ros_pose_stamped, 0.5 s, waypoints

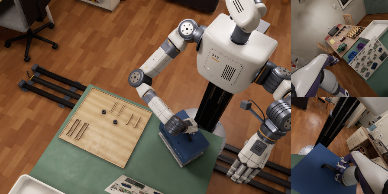R 350 1 188, 1 0 -100, -94 35 -1, 7, tips 14 36 124, 23 57 125, 6 57 125, -10 42 56, -22 42 51. L 522 260 602, 0 0 -100, -100 0 0, 96, tips 15 12 123, 21 -106 124, 4 -106 125, -13 -107 122, -28 -104 102. Base. Camera 954 171 1487, -42 -30 -86, -62 79 3
right_pose: {position: {x: 0.3497, y: 0.0012, z: 0.1884}, orientation: {x: -0.569, y: 0.822, z: -0.001, w: 0.003}}
right_gripper: {position: 0.0066}
right_thumb: {thumb_x: 0.0142, thumb_y: 0.0358, thumb_z: 0.1244}
right_index: {index_x: 0.0227, index_y: 0.0572, index_z: 0.1250}
right_middle: {middle_x: 0.0055, middle_y: 0.0574, middle_z: 0.1251}
right_ring: {ring_x: -0.0101, ring_y: 0.0425, ring_z: 0.0561}
right_little: {little_x: -0.0219, little_y: 0.0417, little_z: 0.0510}
left_pose: {position: {x: 0.5223, y: 0.2595, z: 0.6023}, orientation: {x: 0.707, y: -0.707, z: 0.000, w: 0.000}}
left_gripper: {position: 0.0960}
left_thumb: {thumb_x: 0.0151, thumb_y: 0.0120, thumb_z: 0.1231}
left_index: {index_x: 0.0211, index_y: -0.1057, index_z: 0.1242}
left_middle: {middle_x: 0.0040, middle_y: -0.1062, middle_z: 0.1253}
left_ring: {ring_x: -0.0125, ring_y: -0.1069, ring_z: 0.1216}
left_little: {little_x: -0.0281, little_y: -0.1044, little_z: 0.1022}
base: {forward: 0.0000, left: 0.0000, turn_left: 0.000}

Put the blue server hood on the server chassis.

right_pose: {position: {x: 0.3495, y: 0.0006, z: 0.1433}, orientation: {x: -0.572, y: 0.820, z: 0.002, w: -0.001}}
right_gripper: {position: 0.0000}
right_thumb: {thumb_x: 0.0163, thumb_y: 0.0574, thumb_z: 0.1162}
right_index: {index_x: 0.0211, index_y: 0.0463, index_z: 0.1206}
right_middle: {middle_x: 0.0052, middle_y: 0.0468, middle_z: 0.1200}
right_ring: {ring_x: -0.0106, ring_y: 0.0420, ring_z: 0.0562}
right_little: {little_x: -0.0216, little_y: 0.0417, little_z: 0.0509}
left_pose: {position: {x: 0.5221, y: 0.2591, z: 0.6026}, orientation: {x: 0.707, y: -0.707, z: 0.000, w: 0.000}}
base: {forward: 0.0001, left: 0.0001, turn_left: 0.000}
